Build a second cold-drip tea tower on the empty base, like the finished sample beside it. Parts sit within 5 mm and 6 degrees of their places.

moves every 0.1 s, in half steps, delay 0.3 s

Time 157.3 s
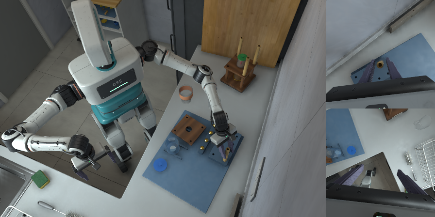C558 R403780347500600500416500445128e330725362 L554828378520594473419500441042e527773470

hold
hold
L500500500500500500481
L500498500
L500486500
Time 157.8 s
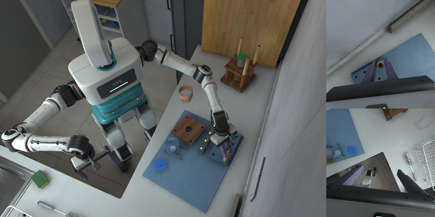C558 R403780347500600500416500445128e330725362 L554828378520594473419500441020e528773470

L500470500
L500452500
L500442500
L500448500
L500462500
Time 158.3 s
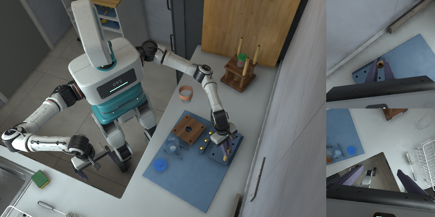C558 R403780347500600500416500445128e330725362 L554824378520594472419500441019e528772470

L500480500
hold
hold
L501496516500498500500e502510512
L506492537500496500500e509508532
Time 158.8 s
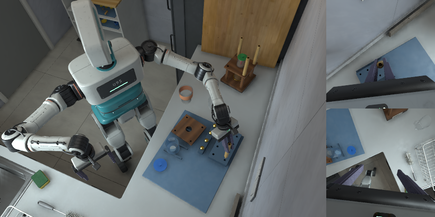C558 R403780347500600500416500445128e330725362 L554813378520594473419500441019e529767469

L512486565500492500500
L515480583500488500500
L517478598500484502500
L518476604502482502500
L518474606502480502500
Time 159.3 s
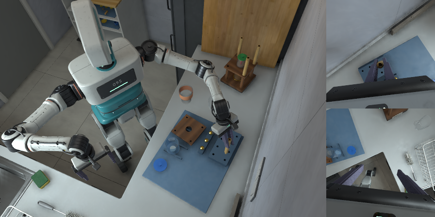C558 R403780347500600500416500445128e330725362 L556811386521594473421500438019e531768476

L518474606502478500500
L520476606502476500500
L520476606502474502500
L518478606502474502500
L518476606500474500500
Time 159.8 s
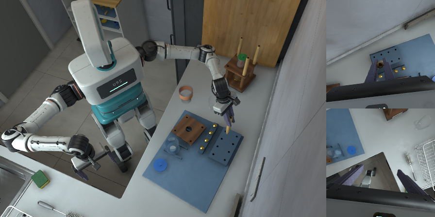C558 R403780347500600500416500445128e330725362 L560804414526594477433500425019e534764501

L518476606500472500500
L517476608502472500500
L518476606502472500500
L518476606500470502500
L516476606500472502500
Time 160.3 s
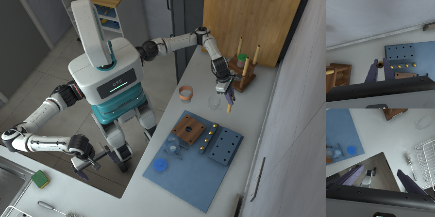C558 R403780347500600500416500445128e330725362 L565798444531594484454500411019e530754526

L515478608502472500500
L515480608502472500500
L515480608500474500500e441462551
L515480608500474500500e442468545
L513480607500474500500e445474538
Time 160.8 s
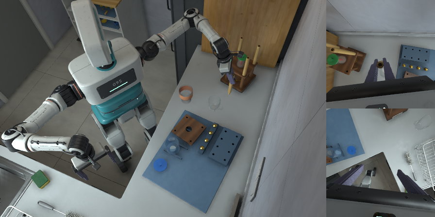C558 R403780347500600500416500445128e330725362 L570791473533594493480500402019e517739546

L513482607502476500500e448480534
L511486607502480500500
L511494607500482500500
L508502601500482500500
L506512574502486500500
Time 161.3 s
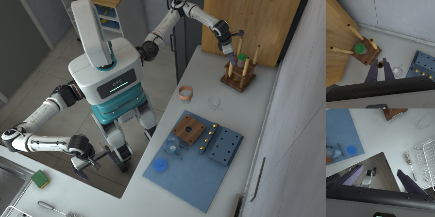C558 R403780347500600500416500445128e330725362 L574786503534594501504500400019e501730558

L505522545502492500500
L502518523
L501508508
hold
hold
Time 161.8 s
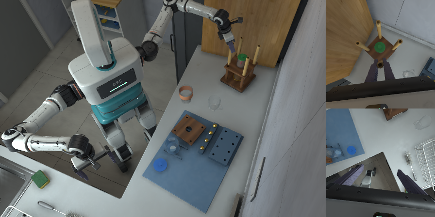C558 R403780347500600500416500445128e330725362 L576788525533594506517500402019e491728563

hold
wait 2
L498510498
L499522496500498498500
L498524498
L500522500
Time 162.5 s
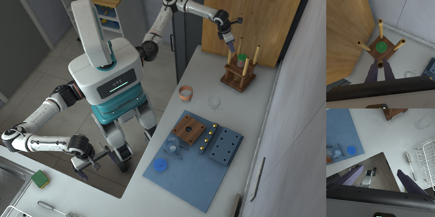C558 R403780347500600500416500445128e330725362 L576789526533594506518500402019e491728564

L500524500
L500526500e502510502
L500524500
L500522498
hold
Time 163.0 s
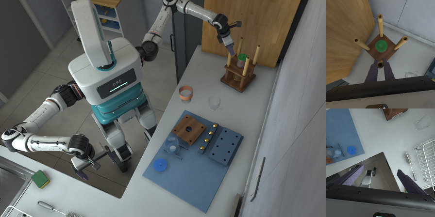C558 R403780347500600500416500445128e330725362 L576795526534594506518500402019e491728564

L500504500
hold
hold
hold
hold
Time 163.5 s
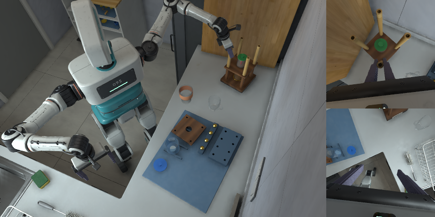C558 R403780347500600500416500445128e330725362 L576799526534594506518500402019e491730564

hold
hold
L500502500500500500517
hold
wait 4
L498492502
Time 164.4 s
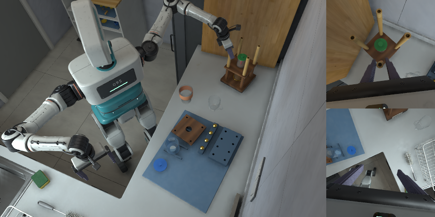C558 R403780347500600500416500445128e330725362 L576800526534594506518500402036e491730564

L492476501
L484456497
L477436494
L473430492500502502500
L470442483500504502500e489496502
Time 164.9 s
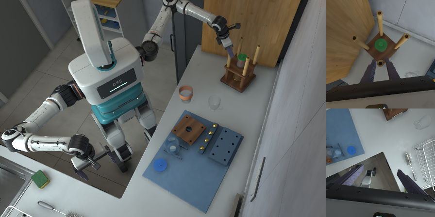C558 R403780347500600500416500445128e330725362 L574796526534594506518500402036e490729564

L465466464499508504540
L457494439499512506540
L452518421498516510540
L450536417498518512540
L452546417500522514534
